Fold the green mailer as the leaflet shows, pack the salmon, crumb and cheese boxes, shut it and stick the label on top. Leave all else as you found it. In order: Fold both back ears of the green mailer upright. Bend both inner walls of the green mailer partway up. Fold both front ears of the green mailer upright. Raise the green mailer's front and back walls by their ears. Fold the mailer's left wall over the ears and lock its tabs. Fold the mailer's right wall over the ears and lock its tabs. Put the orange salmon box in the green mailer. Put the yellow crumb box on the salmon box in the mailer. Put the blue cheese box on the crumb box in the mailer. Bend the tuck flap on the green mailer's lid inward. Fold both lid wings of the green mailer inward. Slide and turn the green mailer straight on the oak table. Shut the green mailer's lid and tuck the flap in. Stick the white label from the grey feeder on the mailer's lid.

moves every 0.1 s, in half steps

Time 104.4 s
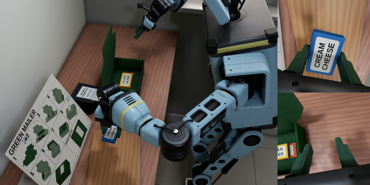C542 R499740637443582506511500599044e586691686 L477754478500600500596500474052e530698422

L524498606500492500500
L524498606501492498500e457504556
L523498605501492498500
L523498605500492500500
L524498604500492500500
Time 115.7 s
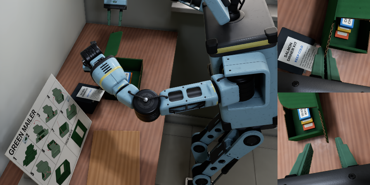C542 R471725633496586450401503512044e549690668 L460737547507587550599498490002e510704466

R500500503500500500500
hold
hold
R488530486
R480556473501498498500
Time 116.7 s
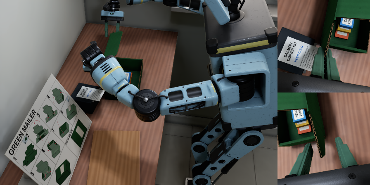C542 R468738626497587450401503511044e545696664 L460737547507587550599498490002e510704466

hold
R500500500500500500460
R500500500500500500460
R500500500500500500460
R500500500500500500472
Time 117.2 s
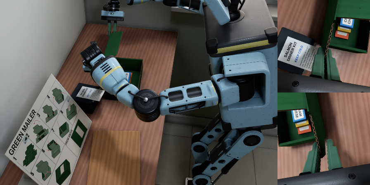C542 R468738626497587450401503511013e545696664 L460737547507587550599498490002e510704466

hold
hold
hold
hold
R507500497500520500500e524494522 L504500501498480499500
R515500496500540500500 L509500504498460499500
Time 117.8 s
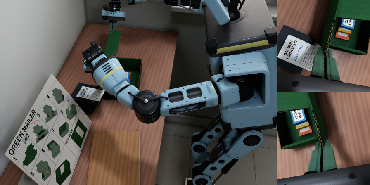C542 R468738626494587450402503517002e547696666 L460737547504587550600498496002e510704465

R519500494501548498500 L514500505498452499500
R519500491501550498500 L515502506498450499500
R517500490501550498500 L515502506498450499500e504496478
R515500489501550498500 L517502507498450499500
R514500488501550498500 L517502510497448498500
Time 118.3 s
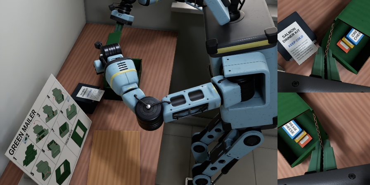C542 R473738624472587459420502559002e559695675 L465737548482587546592498540002e512705458

R512500487501550498500 L516502512497450498500
R512502484500548497500 L513502512497450498500
R512502484500548497500 L513502512497450498500
R510502483501550496500e496490499 L514502515497450498500
R509502484501548496500e487490493 L511502515497450498500
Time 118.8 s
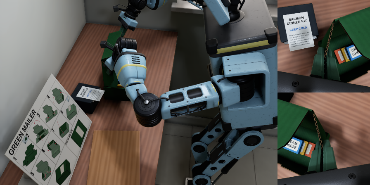C542 R476737620456587480460501591002e563693677 L469736552461587530559499581002e510705462

R507504483501548496500e481496489 L510504517497450498500
R505504484500550497500e475498484 L507504517497450498500
R503504482500550497500 L507504517498450499500
R503506482500548497500 L507504517498452499500
R506510485499542504500 L509508514501458506500
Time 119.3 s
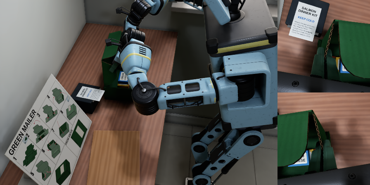C542 R478737615450587502504499600002e556693673 L471736556451587509517500599002e509704476

R514516488499534514500 L516512512501466516500
R526524494500520527500 L526520504503480530500
R534530497502508538500 L533528499504492540500
R536536501503502544500 L535532496504500545500e505528489
R533538502503502544500 L534536495503500547500e506528495
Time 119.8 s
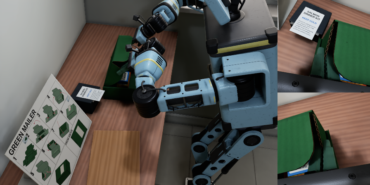C542 R485742613427567511515501599002e561700675 L479741557427568505506498600002e510710478

R529540501503502544500 L529538494504498545500e509532501
R524540500504502542500 L524538495504498545500e513534509
R520542502504502545500 L521542495504498545500e514536515
R519542504504502545500 L519542494506498546500e515536521
R515542506508500543500e515550489 L517542493502502546500
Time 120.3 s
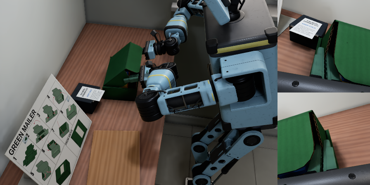C542 R492752612405529512513503599002e569715675 L486751557405530508507497600002e513718481

R511540508511496540500e511540488 L513540492497506545500
R507528507508498526500 L507528493498504530500
R504512505
R499502504500502500500
hold
hold
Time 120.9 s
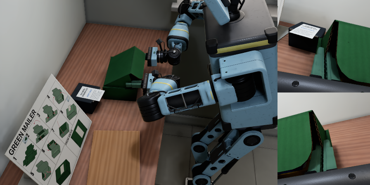C542 R494757612401509510510500600002e571721674 L488756556401509511511501599002e515722484

R498502506500502500512
hold
R498500503 L500500497502500501500
L498500499
R502500501
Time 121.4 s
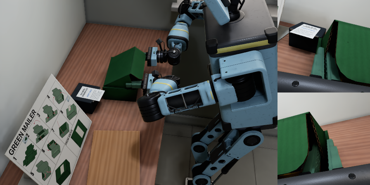C542 R494757613401508510510500599014e571721674 L488756555401509511511500599002e515722483

R528494505500498497500
R558484512501496496500
R553466533505492486500
R527452554511490478500
R500452554522484474500
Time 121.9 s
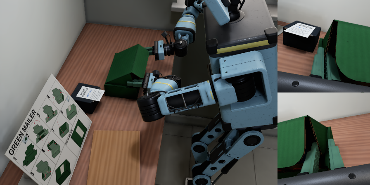C542 R503752615401516504504498600018e582711681 L489756558402509516516498599002e515722484

R479460546530482475500
R469466539534480477500
R465468539536480477500
R462468539539480476504
R461468541541482478500
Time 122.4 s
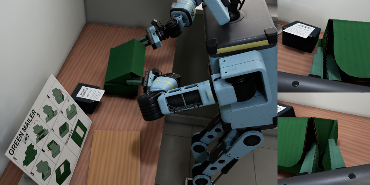C542 R496744617411543483470475592020e588697685 L489755560401509513513496599005e515723486

R456472540541482478500
R453472535542480479500e471462496
R448476527542478479500
R444478519544478480500
R439490503544478477500
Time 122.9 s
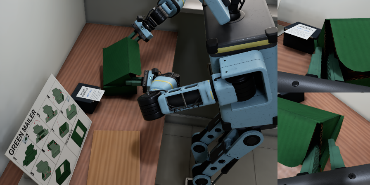C542 R486741614429567477440461570019e575689683 L487755559401509511511496599010e515722485

R432496488544478477500
R429504471544476477500
R429512458545476476500
R429520444544476473500e374464404
R427528430544474470500
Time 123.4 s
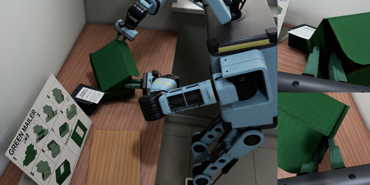C542 R472741607447583483419457541019e550682669 L487755555400507506506498600018e515723484

R430538422547474470500
R435550419547474472500
R458580428539480484500
R479600448526490499500e450532422
R489592485517500517500e482532470
